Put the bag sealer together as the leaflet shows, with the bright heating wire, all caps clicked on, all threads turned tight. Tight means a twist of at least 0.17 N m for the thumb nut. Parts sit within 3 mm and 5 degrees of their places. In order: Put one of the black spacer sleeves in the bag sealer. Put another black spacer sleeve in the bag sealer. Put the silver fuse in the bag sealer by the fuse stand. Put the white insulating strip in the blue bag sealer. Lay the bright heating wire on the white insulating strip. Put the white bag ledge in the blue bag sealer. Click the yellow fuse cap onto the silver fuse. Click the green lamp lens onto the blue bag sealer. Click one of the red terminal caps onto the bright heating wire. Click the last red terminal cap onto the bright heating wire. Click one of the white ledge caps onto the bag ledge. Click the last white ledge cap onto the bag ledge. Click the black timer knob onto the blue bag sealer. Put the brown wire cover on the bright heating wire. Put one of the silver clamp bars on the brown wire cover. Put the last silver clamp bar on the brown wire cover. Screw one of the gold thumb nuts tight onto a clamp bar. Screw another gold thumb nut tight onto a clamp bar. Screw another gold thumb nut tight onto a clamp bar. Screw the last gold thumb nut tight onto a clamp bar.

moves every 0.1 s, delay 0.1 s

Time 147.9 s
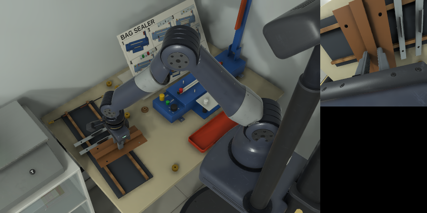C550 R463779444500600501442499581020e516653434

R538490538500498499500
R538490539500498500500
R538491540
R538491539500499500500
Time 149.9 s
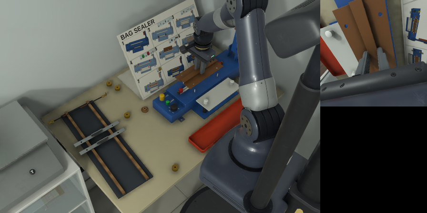C550 R542770525501600499434501575020e559648473

R501514500
hold
hold
hold
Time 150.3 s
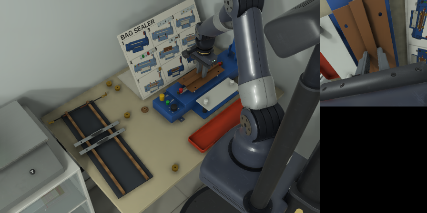C550 R543775526501600500434501575020e558650475

hold
hold
R500500499
hold
R500500499
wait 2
R500503499500499501500
R500506499
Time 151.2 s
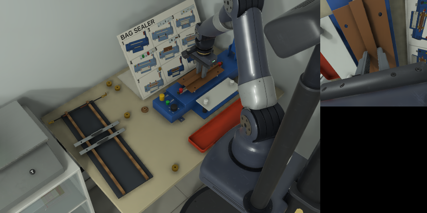C550 R542776525501600500434500575020e558650475

R500507500
R500507500
R500508500
R501509499
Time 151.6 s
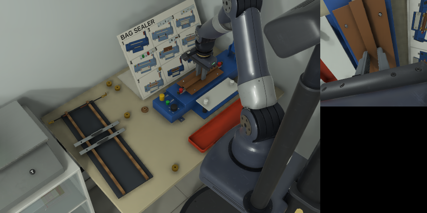C550 R542779525500600500433500575020e557652477

R501506499
hold
hold
hold
R500499500500500500510
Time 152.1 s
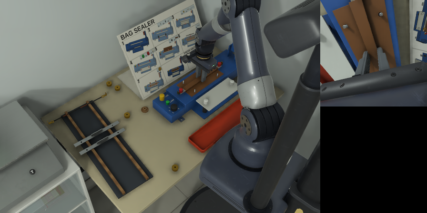C550 R542781525500600500433500575020e557653478

R500500500500500500506
hold
hold
R500491499
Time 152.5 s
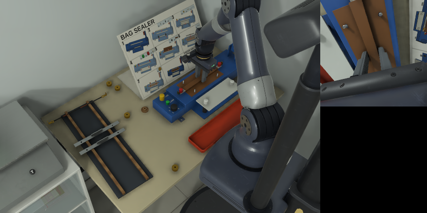C550 R542781525500600500433500575026e557653479

R499478498
R490469492
R475469484
R463479477500501500500
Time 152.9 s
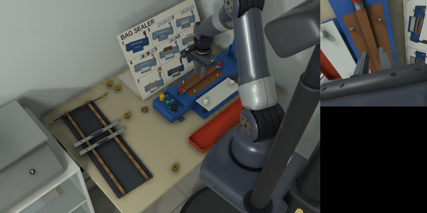C550 R537770522500600500433500575026e557647470

R457492473
R454501471499502500492
R454505471
R453506470500501500500
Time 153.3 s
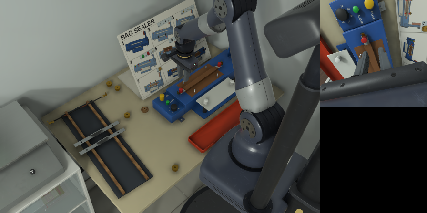C550 R517769510501600500435501576018e547646464

R453507470500502501500
R453507471500502501500
R453506471
R454506471500501500500
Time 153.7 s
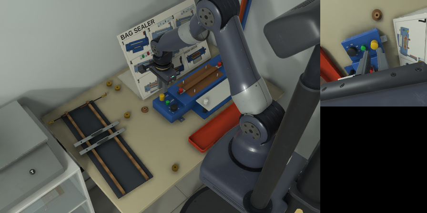C550 R496772498501600500437500578018e535649459

R453506471500502501500
R454506471499502501500
R455505471499502500500
R453506471
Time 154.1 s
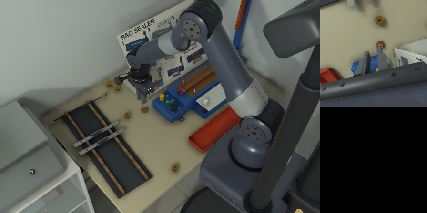C550 R475775485501600500439501580018e523654453

R454506472500501501500
R454506471500502501500
R454506471
R454506471500501501500
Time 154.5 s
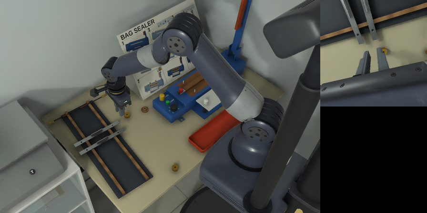C550 R454778473501600501441500581018e511662447

R455507472500501501500
R462509476
R473511483
R485509490
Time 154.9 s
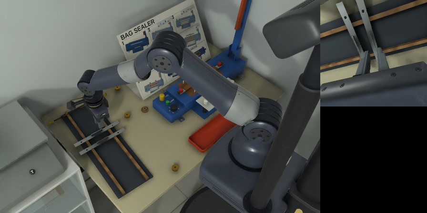C550 R437782462501600501442500581018e502673442

hold
R500500500
hold
hold
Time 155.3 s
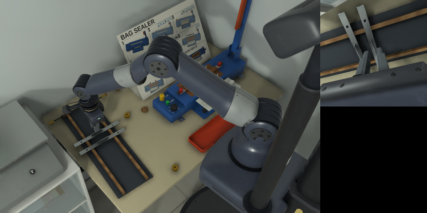C550 R435783462500600501442500581018e501674442

hold
hold
R503498501
hold
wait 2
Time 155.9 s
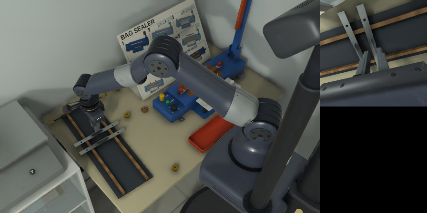C550 R435783462500600501442500581018e501674442

R501507500
R501516500
R501517500
R502513500
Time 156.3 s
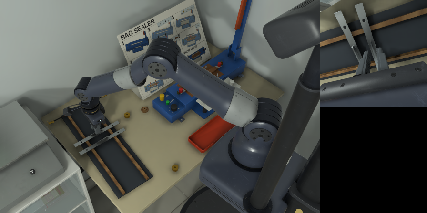C550 R435788462500600501442500581018e499677442

R502508500
R501504500
R501501500
hold
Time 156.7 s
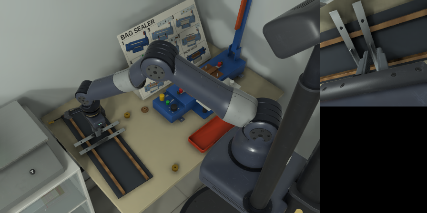C550 R435791462500600501442500581018e498679442

R502499500500500500482
hold
hold
hold
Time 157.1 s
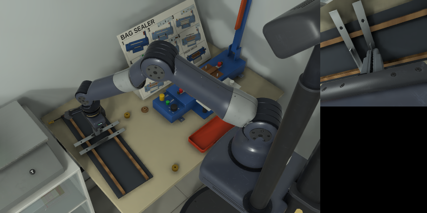C550 R435791462500600501442500581002e498679442

hold
hold
R508491508
R516484517
R525483527
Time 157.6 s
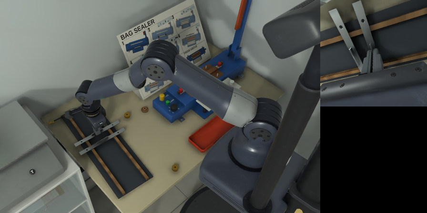C550 R438789464500600501442500581002e501675444

R532487535
R535489540500499500500
R536490542
R537491541500499499500
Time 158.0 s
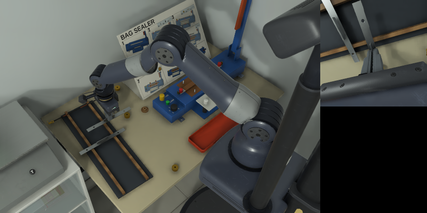C550 R451784479500600500441500581002e509668453

R537491541500498500500
R536491540
R537491539500499500500
R540491537500498499500
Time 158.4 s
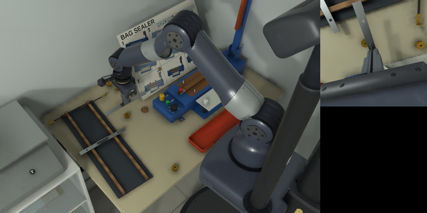C550 R467780497500600500439500580002e519663462

R542491534
R544491530501498500500
R546491527
R548491524500499500500
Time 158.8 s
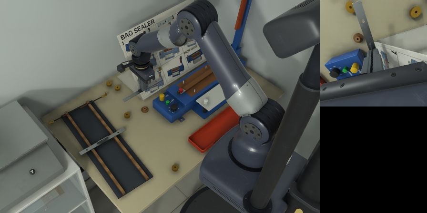C550 R486777511500600500437500578002e530658468

R549491521500498500500
R551491519
R550491519500499499500
R550491519500499499500
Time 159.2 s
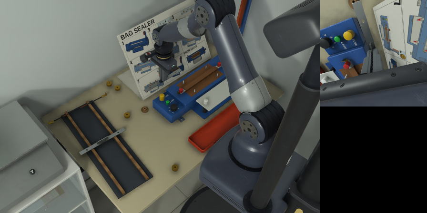C550 R508773520500600500435500576002e542653472

R550492519500498500500
R551494519
R547498518
R535506513
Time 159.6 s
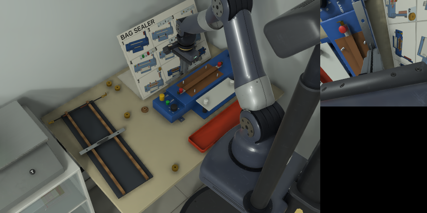C550 R529771529500600499434500575002e554651475

R519512507
R508510503
hold
hold
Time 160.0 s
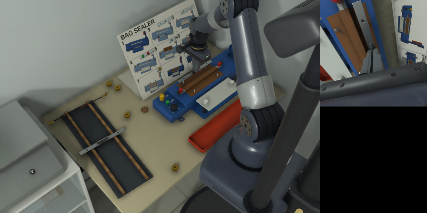C550 R537774532500600499434501575002e556653478

R500499499
hold
hold
R500499499
R499499499
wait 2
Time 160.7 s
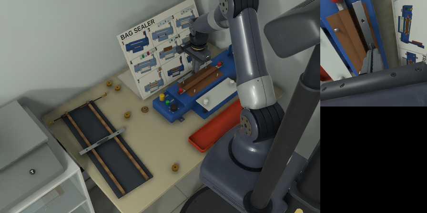C550 R537774531500600499434501575002e555653478

R501500499
hold
R501501499
R501504500501499499500
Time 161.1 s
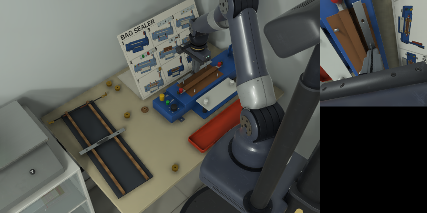C550 R537775531500600499434501575002e555653478

R501507500
R500507499
R500506499
R501508499
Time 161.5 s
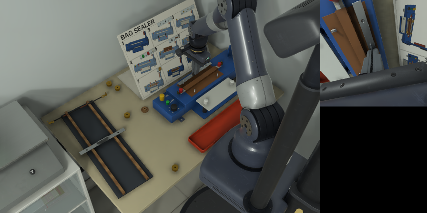C550 R537778531501600500433501575002e555655479

R501507499
hold
hold
hold
R500499500500500500511
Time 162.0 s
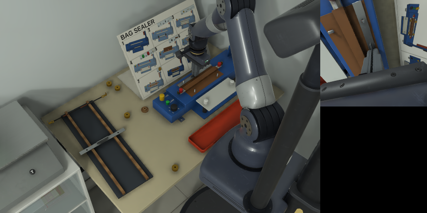C550 R537780531501600500433501575002e554656480

hold
hold
R501500499
R499493498
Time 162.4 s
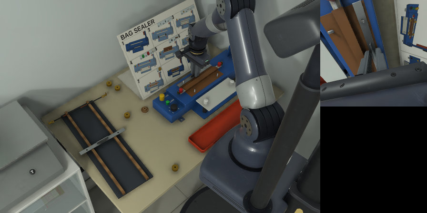C550 R537780531501600500433501575013e554656480

R496481496
R486476489
R471480480
R460489472500501500500
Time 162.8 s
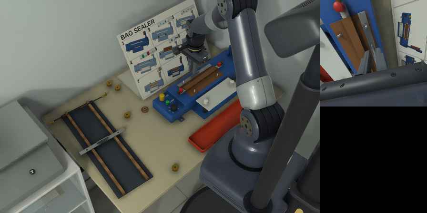C550 R530772527501600500434500575013e552651474

R455497469
R455502470500501500505
R455505470499502501500
R456505470499502501500
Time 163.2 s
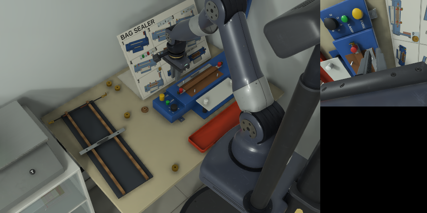C550 R510772514501600501435500576018e542650468

R456504469
R457504469500502500500
R457504467
R458504466500502501500
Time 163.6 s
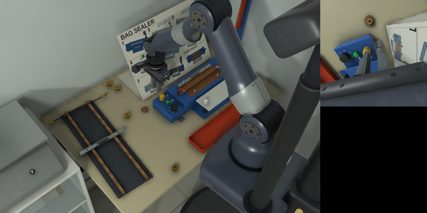C550 R490774500502600501437501578018e531653461

R460504465
R462505463500501501500
R463504462500502501500
R464504461
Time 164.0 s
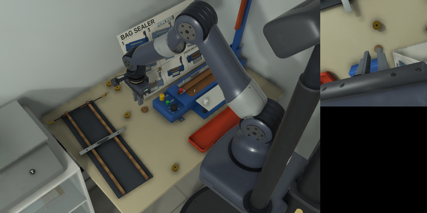C550 R472777485501600501439500579018e521656453

R465504460499501500500
R465503461499502500500
R465504461
R466505461500501501500
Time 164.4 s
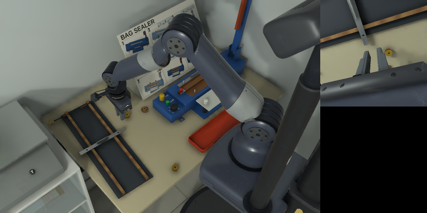C550 R456779467501600501441500581018e512661445

R466506461
R471507466
R480509477
R489508488
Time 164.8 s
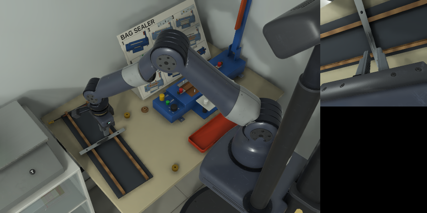C550 R443782453501600501442499581018e504667437

R497504496
hold
R501499500
hold
R501503500
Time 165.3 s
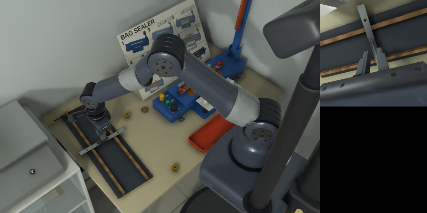C550 R442783452500600501442500581018e503668437

R502511501500501500500
R502516501
R501515501
R501510500
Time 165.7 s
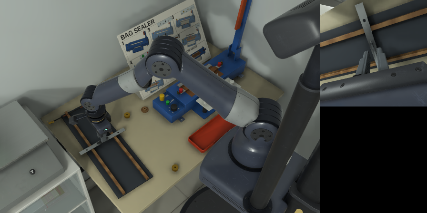C550 R442789452501600501442500582018e501672437

R501506500
hold
hold
R501499500500500500482
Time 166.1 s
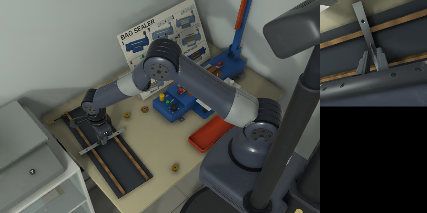C550 R442791452501600501442500582018e500673437

hold
hold
hold
hold
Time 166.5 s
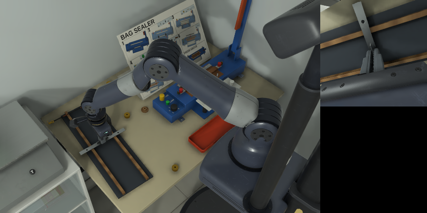C550 R442791452501600501442500582003e500673437

hold
hold
R502499501
R503499501
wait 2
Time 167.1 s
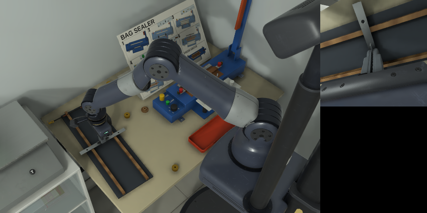C550 R442791452501600501442500582002e501673437

hold
R502486501
R504472503
R514462509
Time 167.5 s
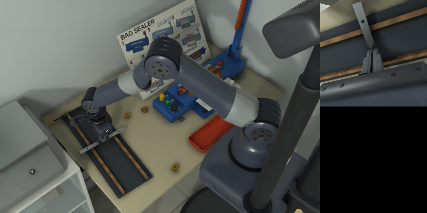C550 R443786453501600501442499582002e503669437

R526463515
R535471522500499500500
R542484526
R545491528500499500500
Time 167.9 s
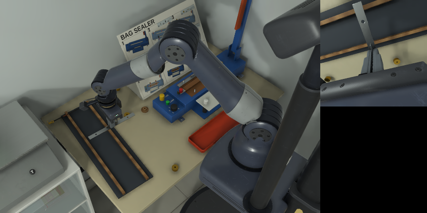C550 R457774462501600501441500581002e515657441

R546493529500498500500
R546495529
R546495529500499499500
R546495529500498499500
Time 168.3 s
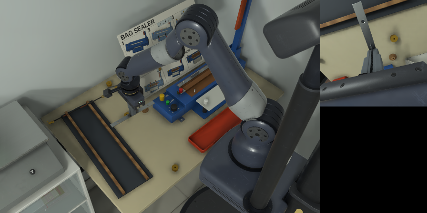C550 R477772474500600500440500580002e526649447

R545495528
R545495528500499500500
R546495529500499500500
R546495529500498500500
